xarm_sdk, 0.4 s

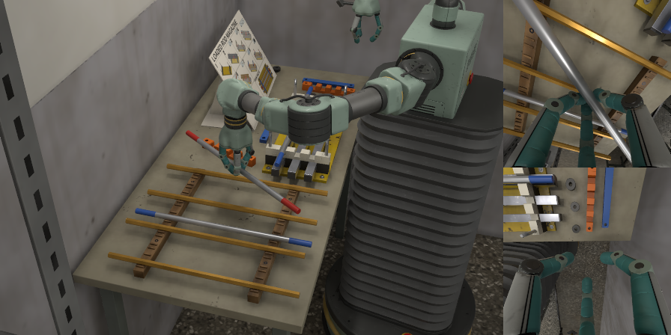R 331 -330 235, 0 0 -100, -36 -93 0, 46, tips 0 -31 147, 27 16 146, -27 16 147. L 444 432 120, 1 1 -100, -44 -90 -1, 5, tips 0 18 146, 5 -4 145, -5 -4 146. Base. Camera -200 1649 1119, 36 -73 -58, -90 -44 0
right.set_servo_cartesian([330.9, -329.7, 235.1, 179.7, 0.0, -21.0])
right.set_gripper_position(277)
right.move_thumb(0.0, -31.0, 146.6)
right.move_index(27.1, 15.6, 146.4)
right.move_middle(-27.0, 15.7, 147.0)
left.set_servo_cartesian([444.4, 431.9, 120.0, -179.4, -0.3, -26.1])
left.set_gripper_position(28)
left.move_thumb(0.0, 18.4, 146.2)
left.move_index(4.5, -4.3, 145.3)
left.move_middle(-5.1, -3.9, 145.5)
base.move(0.0, 0.0, 0.0)

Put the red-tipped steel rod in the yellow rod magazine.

right.set_servo_cartesian([330.5, -330.1, 234.9, 179.8, 0.0, -21.0])
right.set_gripper_position(278)
right.move_index(27.1, 15.7, 146.4)
right.move_middle(-27.0, 15.8, 146.9)
left.set_servo_cartesian([444.1, 321.4, 142.8, -179.8, -0.5, -40.5])
left.set_gripper_position(187)
left.move_thumb(0.0, -10.7, 128.3)
left.move_index(-26.3, 14.9, 115.4)
left.move_middle(26.1, 15.1, 114.7)
base.move(0.0, -0.1, 0.0)
